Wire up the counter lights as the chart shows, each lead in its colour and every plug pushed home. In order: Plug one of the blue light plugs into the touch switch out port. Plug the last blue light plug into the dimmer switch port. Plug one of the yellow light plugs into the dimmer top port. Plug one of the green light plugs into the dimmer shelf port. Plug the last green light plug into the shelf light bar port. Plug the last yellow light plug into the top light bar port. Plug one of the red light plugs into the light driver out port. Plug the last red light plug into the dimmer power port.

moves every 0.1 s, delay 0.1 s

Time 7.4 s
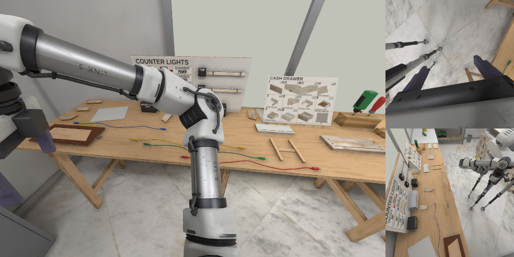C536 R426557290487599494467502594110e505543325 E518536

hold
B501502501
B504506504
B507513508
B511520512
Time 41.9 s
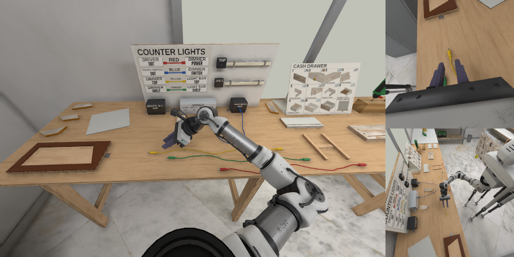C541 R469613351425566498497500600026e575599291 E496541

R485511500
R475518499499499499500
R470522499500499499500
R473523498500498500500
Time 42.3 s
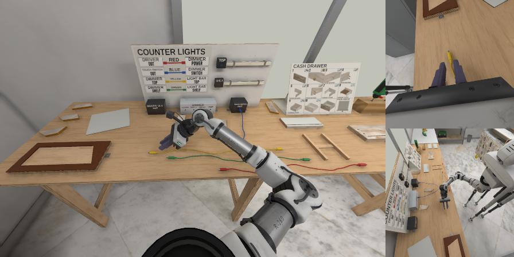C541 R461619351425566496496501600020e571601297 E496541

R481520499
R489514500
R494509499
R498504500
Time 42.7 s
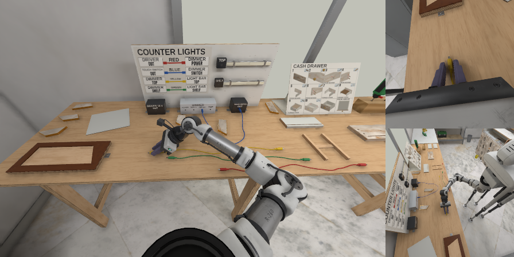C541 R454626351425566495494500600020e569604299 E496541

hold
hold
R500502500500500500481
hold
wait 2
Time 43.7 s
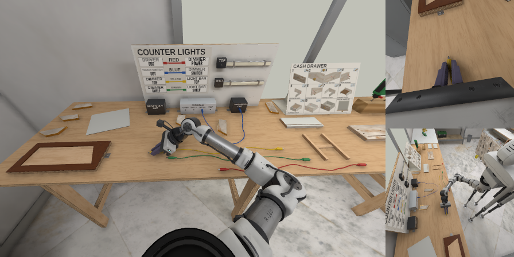C541 R454627351425566496494500600010e569604299 E496541

R501494500500501499500
R503486501500503499500
R508475502500508500500
R513469503500512501500
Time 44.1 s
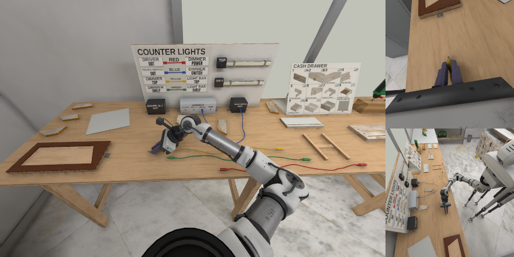C541 R456621351425566500500500600010e570601298 E496541

R519471504500515501500
R526475505500518500500
R531479506500519500500
R534481506500520500500
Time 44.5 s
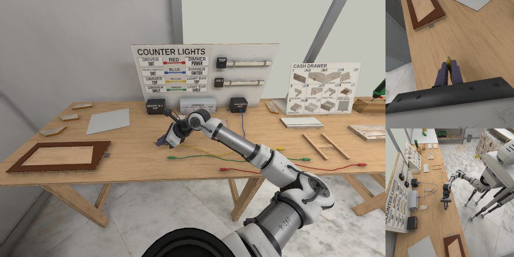C541 R467609354428566521528500596010e578593289 E496541

R535483506500520500500
R536483506500519500500
R536484505500519500500
R536484506500520500500
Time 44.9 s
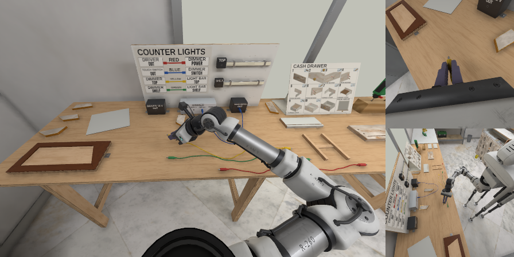C541 R481603356435566539551500586010e585586275 E496541

R537484506500520500500
R537484505500519500500
R537484506500519500500
R536486508500519499500
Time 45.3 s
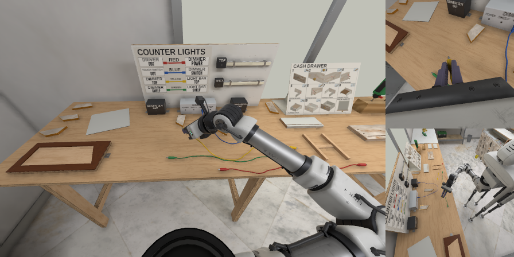C541 R496596358449566555574500568010e588579264 E496541

R534492515500518499500
R532500523500518500500
R529510533500517500500
R526517541500515500500
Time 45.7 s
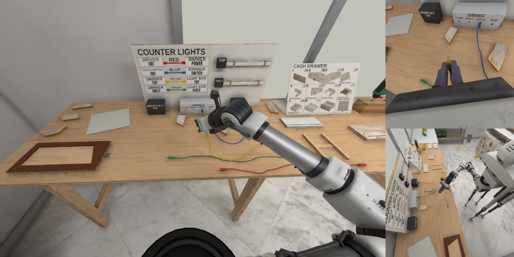C541 R510596368465566567589500546010e588574262 E496541

R524521546500515500500
R524523548500515500500
R524523549500514499500
R523524549500514499500
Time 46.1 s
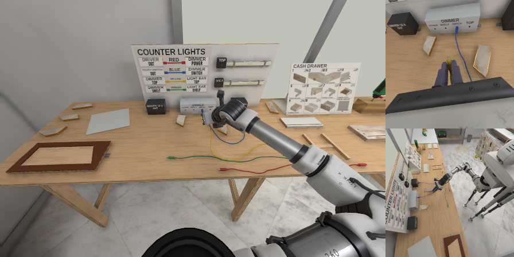C541 R520605388480566572596500527010e586576273 E496541

R521525549500514500500
R518525548501513500500
R512524546501511500500
R506521543500508500500
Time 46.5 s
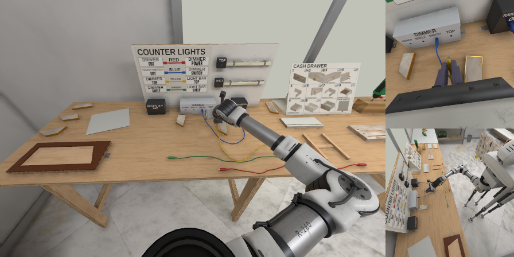C541 R528616410494566575600500507010e580581288 E496541

R502516537500504499500
R499510529
R498505520
R498502512
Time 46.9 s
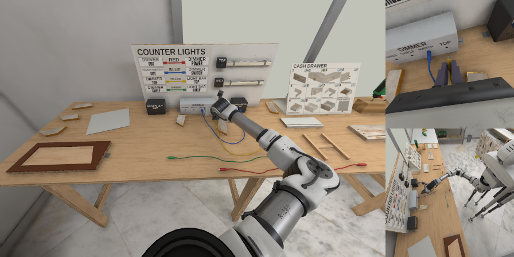C541 R528620421497566575600499505010e574583298 E496541

R499501506500500500500
R500500502
hold
hold
hold
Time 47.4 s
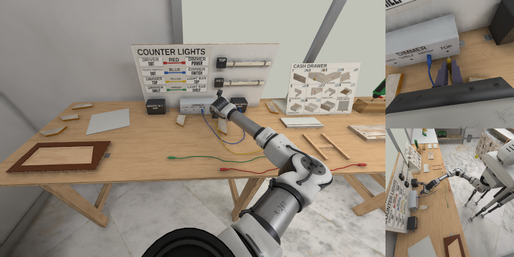C541 R528620422497566575600499505010e573583299 E496541

R499501503
R499501507500501501500
R499501510
R499501511
R499500509501500500500
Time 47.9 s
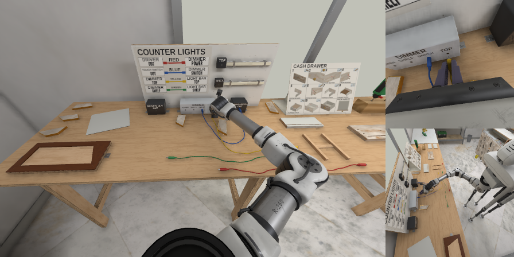C541 R527620426497566575600500504010e571584301 E496541

R500500506
hold
hold
hold
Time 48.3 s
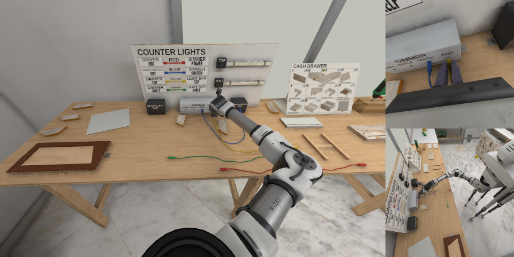C541 R527620427497566575600500504010e570584302 E496541

R500500503
R500500505
R500500506
R500500507
R500500509
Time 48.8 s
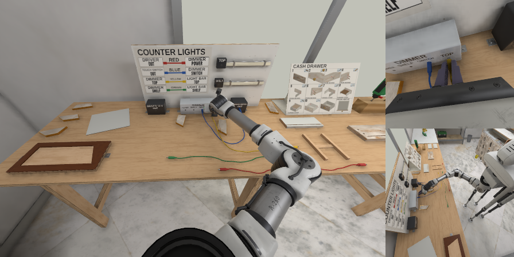C541 R527620428497566575600500504010e569584303 E496541

R500500510
R500500508
hold
hold
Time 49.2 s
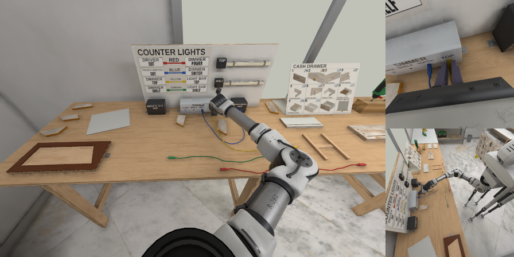C541 R527620429497567574600500504010e568584304 E496541

R500500502
R500500499
R500500498
hold
hold
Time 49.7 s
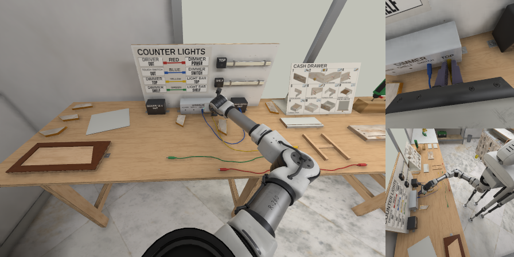C541 R527620429497565576600500504010e569584303 E496541

R500500499500500500516
R500500500
hold
hold
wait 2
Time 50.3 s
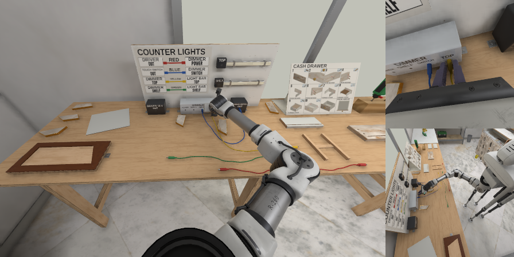C541 R527620429497565576600500504026e569584303 E496541

hold
hold
R500497493500499500500
R500493486500498500500
R500487477500495500500
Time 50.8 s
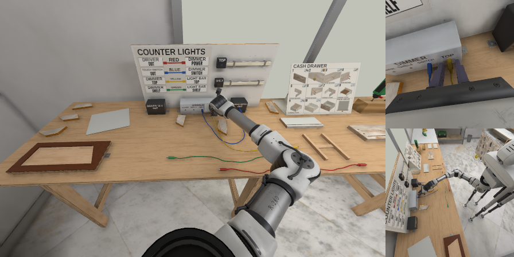C541 R528620427496565575600500505026e571584301 E496541

R498484470499491500500
R496483465499487500500
R492485464500484500500
R488488465500482500500
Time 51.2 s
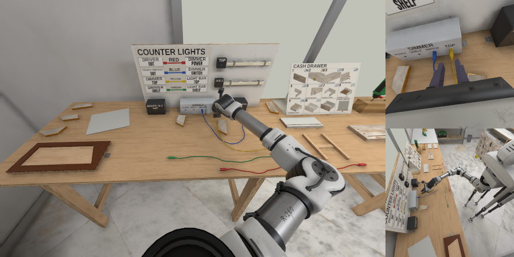C541 R526613414486566574598500519026e579581290 E496541

R484491465499480500500
R481493466499480500500
R480494466500480500500
R480496465500480500500
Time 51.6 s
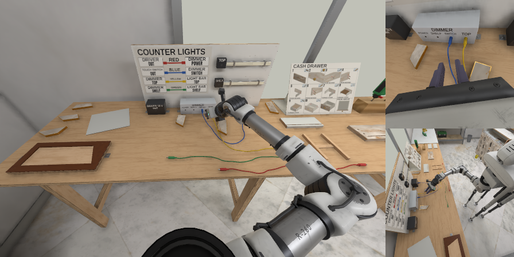C541 R520609399467566567589500545026e583583281 E496541

R480496465500479500500
R479495465499479500500
R479495465499480500500
R480496464499480500500
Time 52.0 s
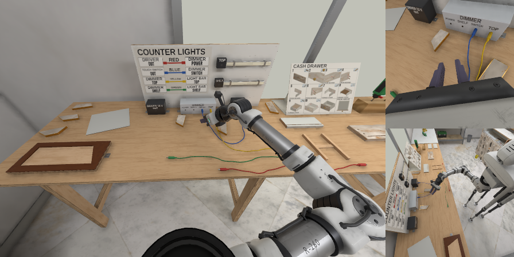C541 R511607383447567552570500571026e585587275 E496541

R481496464500480501500
R481497464500480501500
R481499464499479500500
R481503464499479500500
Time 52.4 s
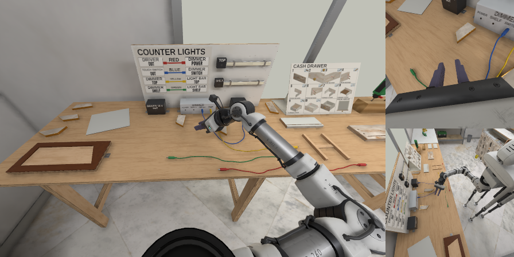C541 R503606367435567535547500588026e585592272 E496541

R481507465500480500500
R482510466500480500500
R483511467499480500500
R485512469499482500500
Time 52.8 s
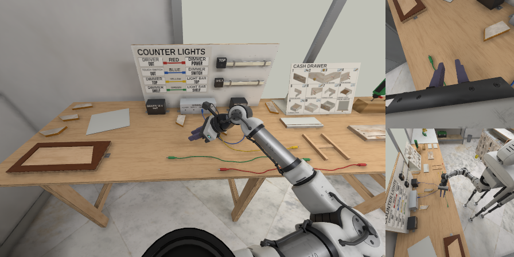C541 R496609353427567515520500598026e585597272 E496541

R488512473500484499500
R491509479500488499500
R494506487499492500500
R496502493
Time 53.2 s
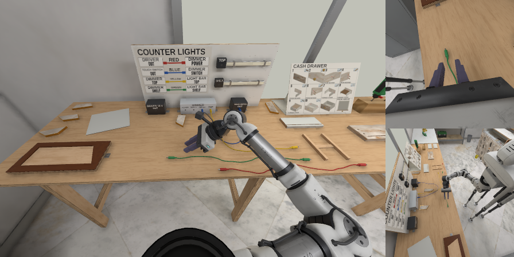C541 R492613344426568503503500600026e584601272 E496541

R499501498500499500500
hold
hold
R493505500500500500494
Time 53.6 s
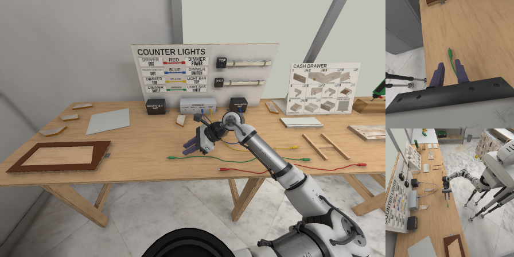C541 R491613343426567501501500600026e584601272 E496541

R484511500
R475518501500499500500
R471522502
R473523501
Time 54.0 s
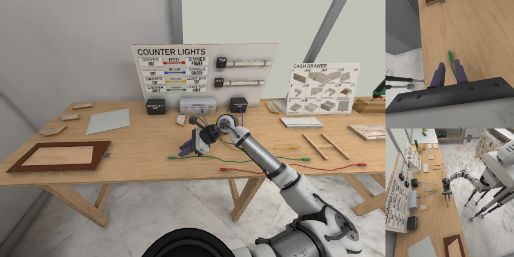C541 R484619343426567500500500600020e581604277 E496541

R480520500
R488515500
R494510500
R498505500500500500500
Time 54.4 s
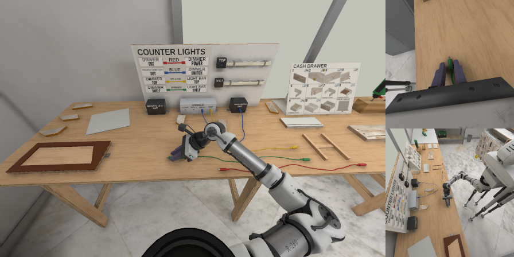C541 R476627344426567500500500600020e580607279 E496541

hold
hold
R499502500500500500480
hold
hold
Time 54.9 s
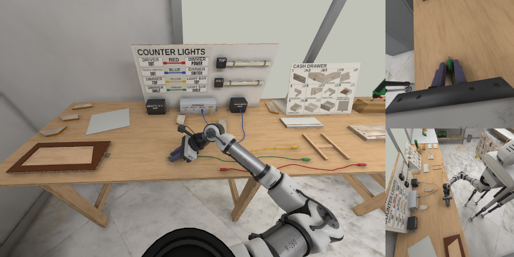C541 R476627343426567500500500600012e579607279 E496541

hold
hold
hold
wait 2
R501495502500501500500
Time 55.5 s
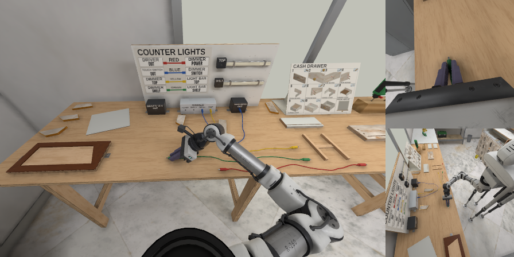C541 R476627343426567500500500600010e580607279 E496541

R502488503500503500500
R504479504500508500500
R506473506500513500500
R507473507500517500500
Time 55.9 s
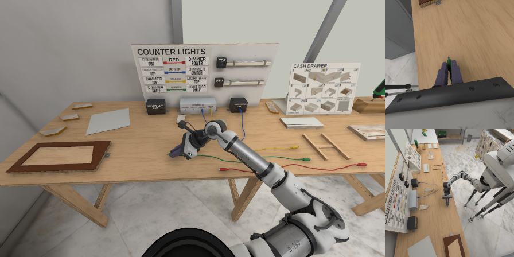C541 R478617346427567511515500599010e581602278 E496541

R509476508500519500500
R510478509500519500500
R512479511500520500500
R513480511500520501500
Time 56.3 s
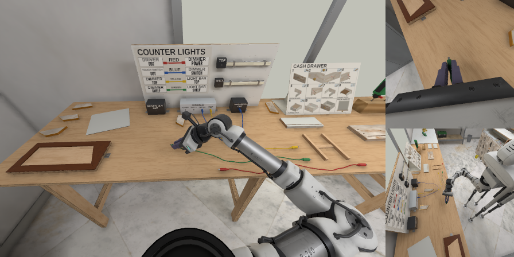C541 R482608350433568531542500591010e585593273 E496541

R514481511500520501500
R514481510500520500500
R514480511500520500500
R514480510500520500500
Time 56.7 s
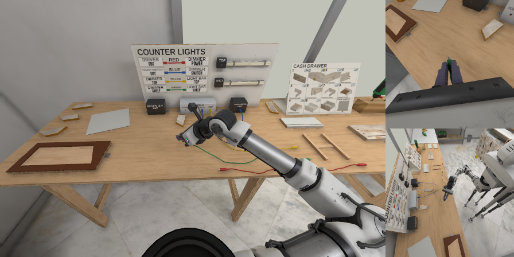C541 R488600354445567549567501575010e587582268 E496541

R515481511500520500500
R515485513500520500500
R514489518500520500500
R512499528500518500500
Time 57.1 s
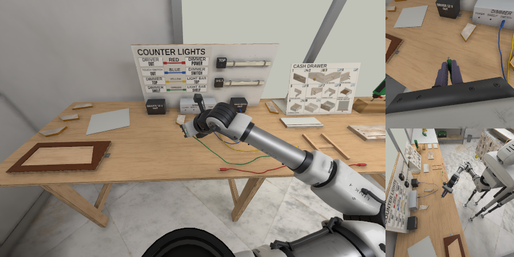C541 R494595360459567562583500555010e587571268 E496541

R511510538500517500500
R510519547500516500500
R510523551500516500500
R509525553500516500500
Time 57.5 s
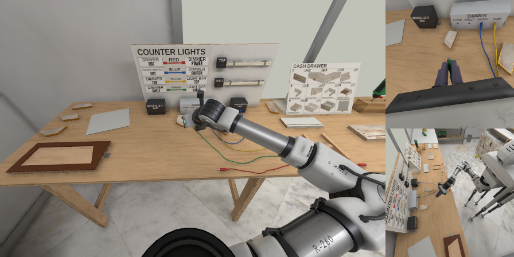C541 R498601378474567569594501534010e582570280 E496541

R509527553500515499500
R509528553500515499500
R508527552500514500500
R505526550500512500500
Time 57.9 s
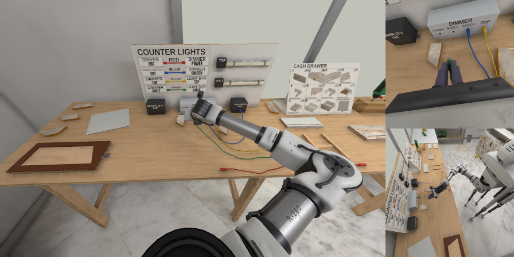C541 R502613403492568573599501511010e574575297 E496541

R502524546500509500500e476510532
R500518539
R500512531
R500506521500501500500
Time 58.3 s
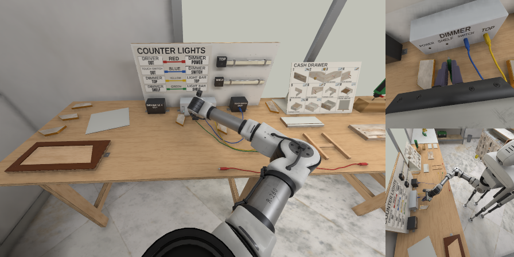C541 R502618419496567574600500505010e565577308 E496541

R499503512
R499501505
hold
hold
